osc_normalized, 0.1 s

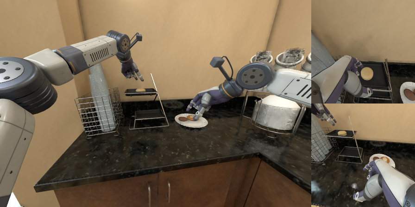R 564 -27 1070, -12 55 -83, 97 22 0, 53, tips 15 0 125, 15 93 126, 6 43 74, -10 40 66, -21 39 59. L 721 269 1193, 40 -39 -83, -71 -71 -1, 48, tips 15 -3 125, 15 -90 126, 6 -44 74, -10 -41 65, -22 -40 59. Base. Head 14 17. Camera 141 22 1231, 93 23 -29, 24 -97 0

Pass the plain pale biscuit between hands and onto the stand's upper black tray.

[0.000, 0.000, 0.000, 0.000, 0.000, 0.000, -0.11, 0.000, 0.000, 0.000, 0.000, 0.000, 0.000, 0.000, 0.000, 0.000, 0.000, 0.000, 0.000, 0.000, 0.000, 0.000, -0.099, -0.048, 0.020, 0.000, 0.000, 0.000, -0.01, 0.000, 0.000, 0.000, 0.000, 0.000, 0.000, 0.000, 0.000, 0.000, 0.000, 0.000, 0.000, 0.000, 0.000, 0.000, 0.000, 0.000, 0.000, 0.000, 0.000]
